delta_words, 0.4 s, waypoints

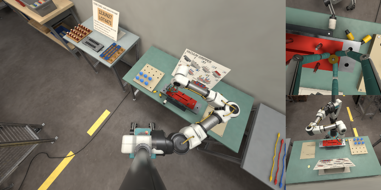R 264 847 379, 0 100 0, -56 0 83, 21, tips 0 -17 199, 16 3 199, -12 14 199. Base. Camera 953, 0 93 36, 100 0 0

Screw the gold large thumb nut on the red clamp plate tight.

R right 1 up 1 away 1 cw 1 close 14t500517494i471504491m512471490 B500500500
